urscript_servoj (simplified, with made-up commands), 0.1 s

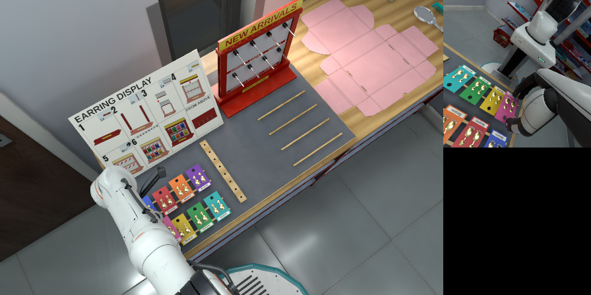R joints -9 31 100 -24 96 157, 495 64 78, 9 1 -100, -100 -1 -9, 64, tips 20 23 177, 34 106 178, 9 110 178, -14 60 80, -31 59 73. Torso joints 573. Base. Camera 309 -17 1096, 30 -20 -93, -56 -83 0
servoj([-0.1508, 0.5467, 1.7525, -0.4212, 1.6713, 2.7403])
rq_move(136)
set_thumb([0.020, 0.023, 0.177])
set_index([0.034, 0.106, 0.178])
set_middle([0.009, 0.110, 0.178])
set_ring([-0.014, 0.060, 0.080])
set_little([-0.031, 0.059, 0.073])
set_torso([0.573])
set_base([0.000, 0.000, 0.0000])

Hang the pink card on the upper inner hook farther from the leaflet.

servoj([-0.0800, 0.4366, 1.8193, -0.4341, 1.5850, 2.7280])
rq_move(163)
set_thumb([0.022, 0.039, 0.174])
set_index([0.033, 0.099, 0.177])
set_middle([0.009, 0.103, 0.177])
set_ring([-0.014, 0.060, 0.079])
set_base([0.000, 0.000, 0.0002])
